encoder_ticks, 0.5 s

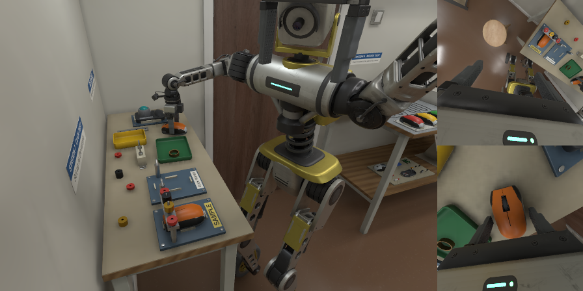R joints 110 128 -119 119 -107 84 -139, 179 -511 26, 0 0 -100, -72 -70 0, 77. L joints -24 147 57 78 139 -111 37, 381 223 475, 0 0 -100, 0 -100 0, 110. Torso joints 431. Base. Camera 698 435 555, -55 -66 -51, -78 63 1
3295,3500,692,3403,830,3006,469,77,1779,3717,2691,2933,3631,787,2472,110,431,0,0,2048

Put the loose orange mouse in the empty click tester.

3294,3498,685,3400,827,2999,475,57,1779,3717,2691,2933,3631,787,2472,110,431,0,0,2048
